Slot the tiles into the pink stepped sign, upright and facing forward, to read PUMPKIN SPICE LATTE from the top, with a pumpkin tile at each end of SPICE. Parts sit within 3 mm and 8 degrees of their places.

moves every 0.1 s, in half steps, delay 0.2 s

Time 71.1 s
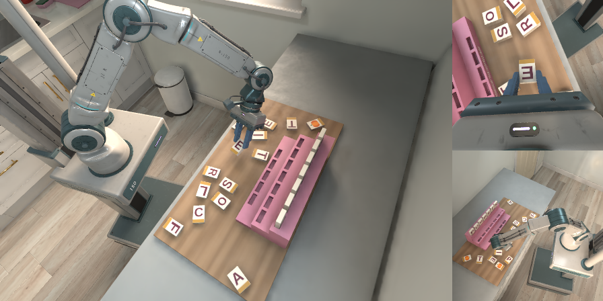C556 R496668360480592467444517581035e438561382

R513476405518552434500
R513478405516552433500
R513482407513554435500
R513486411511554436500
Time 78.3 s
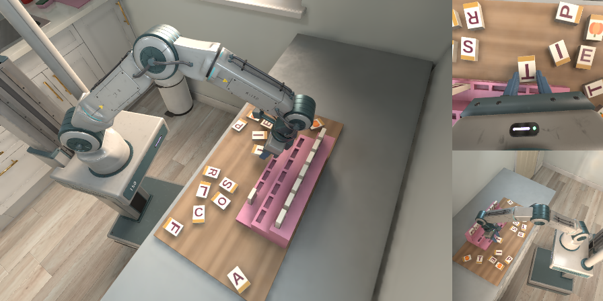C556 R515667355475596511541500591035e452573370

R487450447468512435500
R490464445466510435500
R491478443466510436500
R490488445464508440500
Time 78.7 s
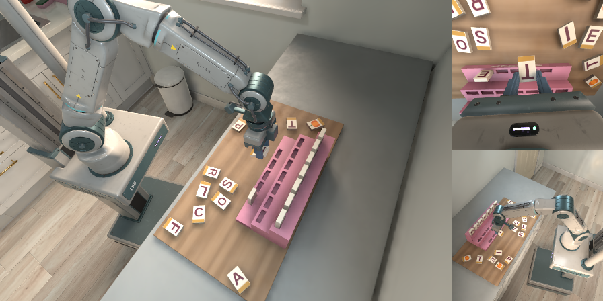C556 R513656345519598489548500587035e430553375

R491496448465506443500
R492504452467506443500
R493512455468504446500e519526571
R495518460469502450500
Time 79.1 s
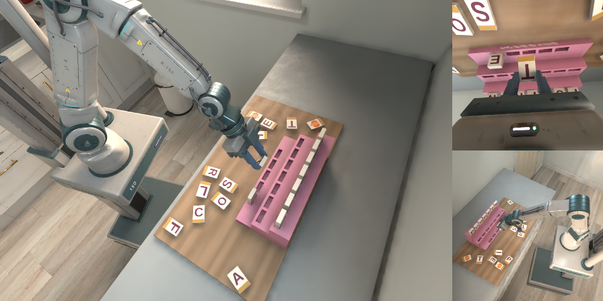C556 R510655335555577467553499585035e421549383

R495522466474502461500
R497524478479502469500
R498520489485500477500
R499518496489500483500
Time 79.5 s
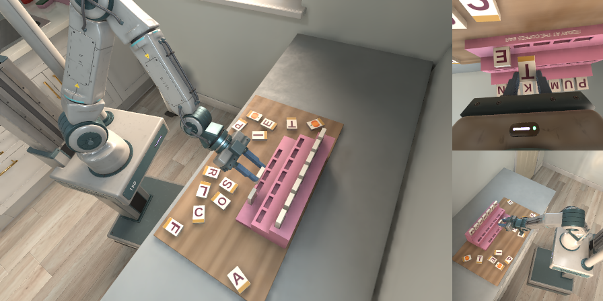C556 R509659328573551454553500584035e430558394

R499512497
R501506498498500495500
R501502498
hold
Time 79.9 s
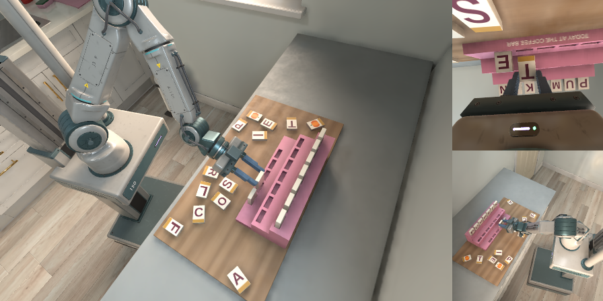C556 R509661328577543452553500585035e435564398

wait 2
R500502500
R500506500
R498510499497500501500
R499512497
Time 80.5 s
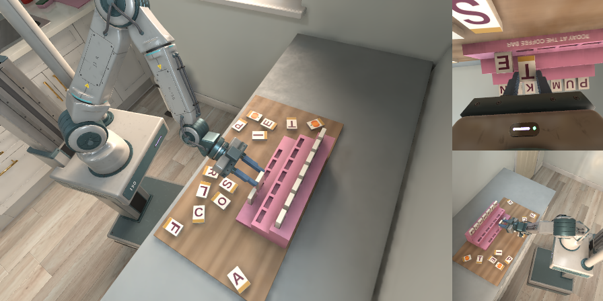C556 R509662328577542452553500585035e436564398

R499512497
R499512497
R499512497
R500512500
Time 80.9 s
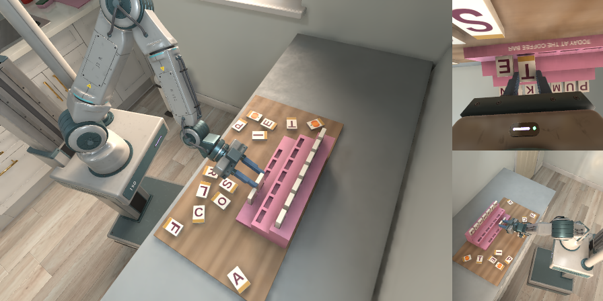C556 R509664327577542451553501585035e438566398

R500512500
R500512500
R500508500
R500504500
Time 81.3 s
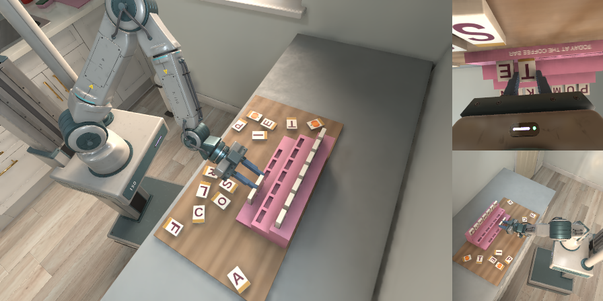C556 R509666327577542451553501585035e440568399

hold
hold
R500502500502500501510
R500502500502500501505
R499500497500500500500
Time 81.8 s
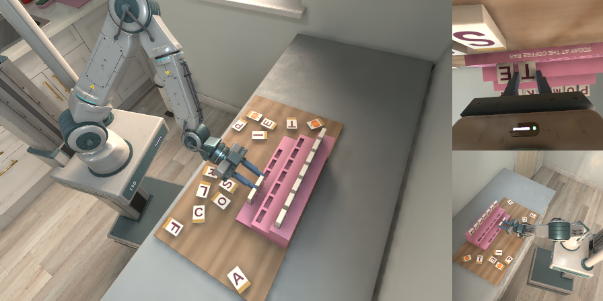C556 R509667327577542451553501585040e440569399

hold
R497498503
R489494507
R483490513
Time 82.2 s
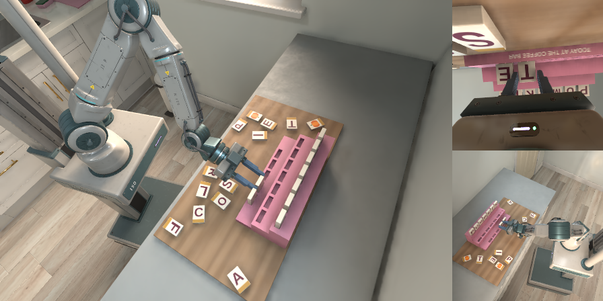C556 R509667328577542452553501585040e440569399

R477486515502502501500
R483488524514508503500
R498490535533522508500
R520496552549532511500
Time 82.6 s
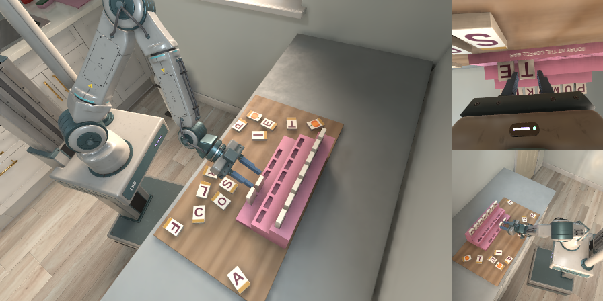C556 R505665330576543451554500584040e435565399

R538500571558536515500
R549504582562536518507
R555504588563536519500
R558506591563536521500
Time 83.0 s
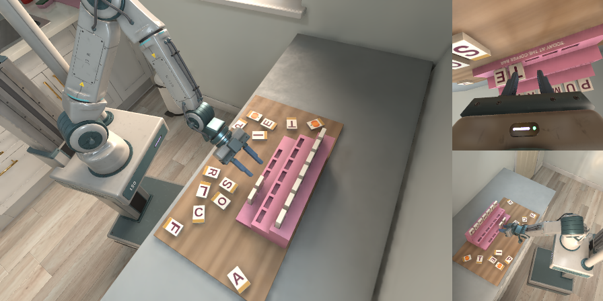C556 R510665342562565455571478566041e427559400

R562506593562534522500e536538519
R564508593563534525500e551538493
R564510589564532528500e566540471
R566514588566530530500
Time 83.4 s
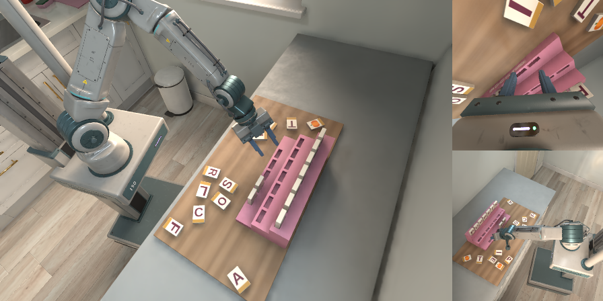C556 R523666360542588476588467534047e433566405

R566516588565526532500
R561516577562522533500
R551516565557518531500
R537516545547514528500
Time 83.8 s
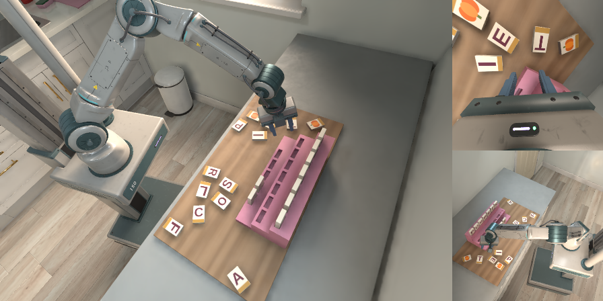C556 R536669378521597512598479501047e450578395

R520516526537508522500
R509512510525504513500
hold
R500500500504500501500
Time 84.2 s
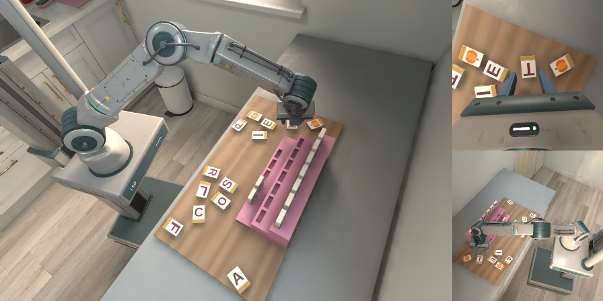C556 R543672387505592539599499489047e460588385

hold
hold
R503520499
R502534501501498498500
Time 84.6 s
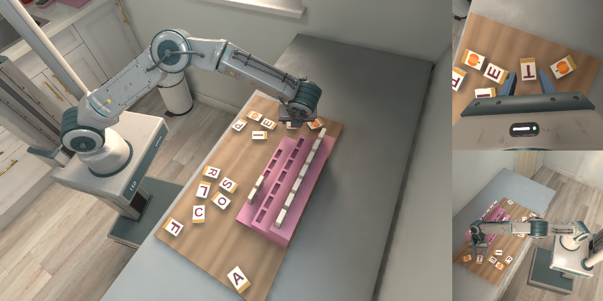C556 R543672387504591542599500489047e461589384

R502538501
R500526500500498500500
R500514500
hold
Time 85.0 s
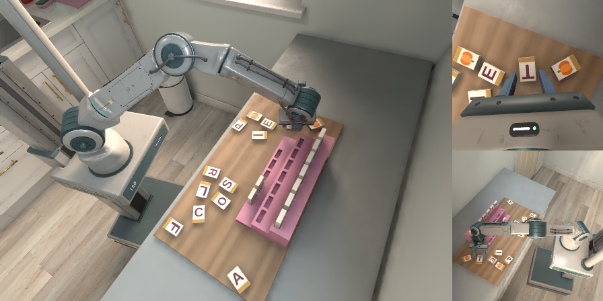C556 R543678387504591542599500490047e462592384

hold
R498498499500500500479
hold
hold
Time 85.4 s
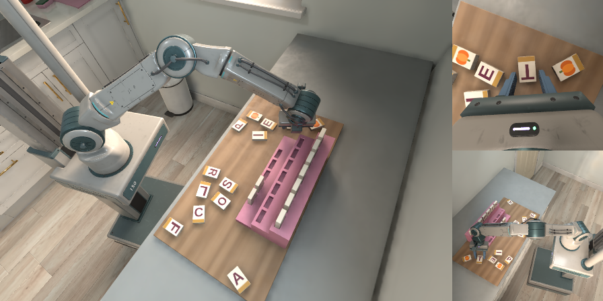C556 R544679387504591542600500490044e462592384

hold
R501500498
hold
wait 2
R500480500496498499500
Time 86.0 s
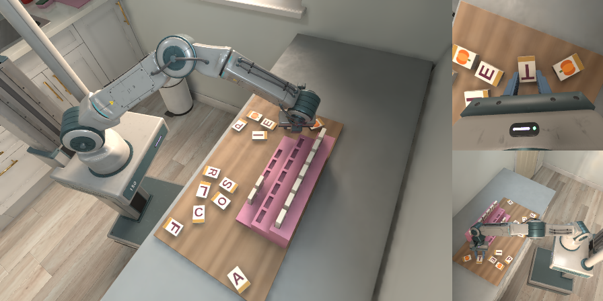C556 R543679387504591542600500490035e462592384

R497462497491494495500
R486452480473484486500e467456539
R474458459453474477500
R464458440441466470500
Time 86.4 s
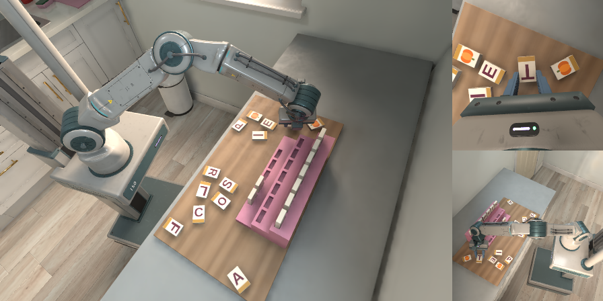C556 R543673385506593535600495496035e459587387

R457458425435464468500
R451460412435462468500
R450464410435462468500
R449468407435464468500
